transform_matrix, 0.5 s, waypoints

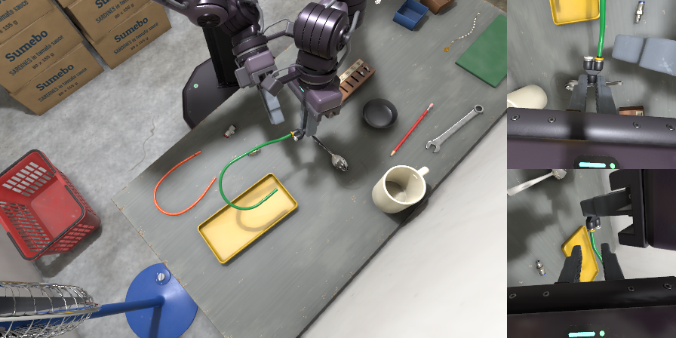R 488 111 136, 82 24 -52, 51 13 85, 26. L 512 173 124, 28 -6 -96, -91 -33 -25, 11. Camera 801 74 730, -33 -3 -94, 11 99 -7
right matrix: -0.269 0.505 0.820 0.488 0.963 0.128 0.237 0.111 0.015 0.854 -0.521 0.136; gripper: 0.026
left matrix: 0.301 -0.911 0.283 0.512 -0.943 -0.329 -0.056 0.173 0.144 -0.250 -0.958 0.124; gripper: 0.011

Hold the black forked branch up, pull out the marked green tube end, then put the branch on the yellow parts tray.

right matrix: -0.304 0.487 0.819 0.488 0.953 0.155 0.261 0.115 0.000 0.859 -0.511 0.134
left matrix: 0.260 -0.921 0.290 0.511 -0.955 -0.290 -0.062 0.172 0.141 -0.260 -0.955 0.124; gripper: 0.000
